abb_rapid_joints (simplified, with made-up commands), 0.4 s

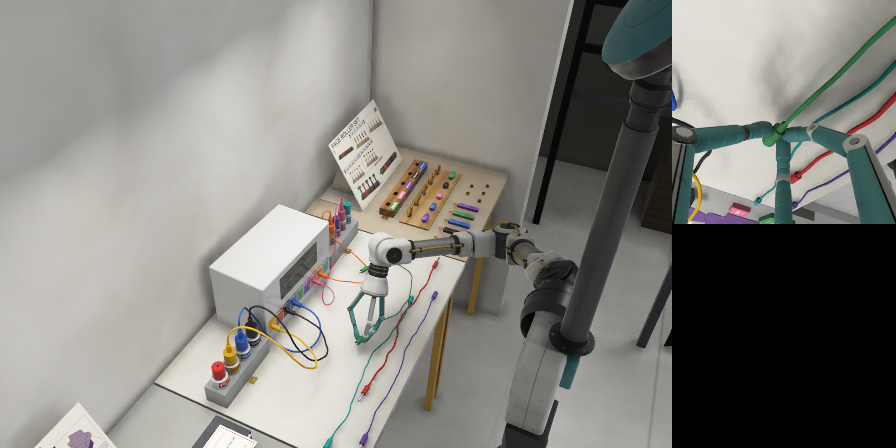R joints 47 55 -55 105 92 -76 -137, 525 -190 893, -5 50 -86, -100 4 8, 5, tips 0 -20 197, 3 2 199, -3 1 199. Torso joints 431. Base. Camera -9 978 2341, 37 -69 -62, -88 -47 0
MoveAbsJ [47.1,55.2,-55.1,105.1,91.5,-75.5,-136.9], v10, fine, tool0;
g_MoveTo 5.3;
Set_thumb [0.0,-19.8,197.5];
Set_index [3.3,1.8,199.1];
Set_middle [-3.4,1.2,199.4];
Set_torso [430.6];
Set_base [0.0,0.0,0.0];

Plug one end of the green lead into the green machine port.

MoveAbsJ [47.1,66.2,-46.8,111.2,96.8,-70.3,-128.7], v300, fine, tool0;
g_MoveTo 28.2;
Set_thumb [0.0,-0.6,191.4];
Set_index [-26.7,-15.1,182.6];
Set_middle [26.7,-14.9,182.4];
Set_base [0.1,0.0,0.0];
